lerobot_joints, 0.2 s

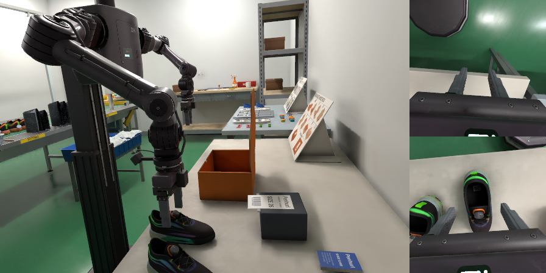R joints 61 66 -95 79 -57 -6 101, 426 -444 873, 0 -1 -100, -1 100 -1, 86. L joints 63 98 -102 129 -56 -20 115, 239 370 953, -1 0 -100, 0 100 0, 40. Torso joints 883. Base. Camera 674 -1042 1224, -23 94 -23, 97 23 -7
{"right_j1.pos": 60.9, "right_j2.pos": 66.2, "right_j3.pos": -94.8, "right_j4.pos": 78.8, "right_j5.pos": -57.0, "right_j6.pos": -5.7, "right_j7.pos": 101.0, "right_grip.pos": 78, "left_j1.pos": 62.9, "left_j2.pos": 97.9, "left_j3.pos": -102.0, "left_j4.pos": 129.1, "left_j5.pos": -56.1, "left_j6.pos": -20.2, "left_j7.pos": 114.6, "left_grip.pos": 36, "t1.pos": 883.0, "forward.pos": 0.0, "left.pos": 0.0, "turn_left.pos": 0.0}

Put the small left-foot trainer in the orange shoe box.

{"right_j1.pos": 58.4, "right_j2.pos": 63.5, "right_j3.pos": -95.8, "right_j4.pos": 74.7, "right_j5.pos": -53.5, "right_j6.pos": -4.9, "right_j7.pos": 99.1, "right_grip.pos": 78, "left_j1.pos": 62.9, "left_j2.pos": 98.0, "left_j3.pos": -102.0, "left_j4.pos": 129.2, "left_j5.pos": -56.0, "left_j6.pos": -20.3, "left_j7.pos": 114.5, "left_grip.pos": 36, "t1.pos": 883.1, "forward.pos": 0.1, "left.pos": 0.0, "turn_left.pos": 0.0}
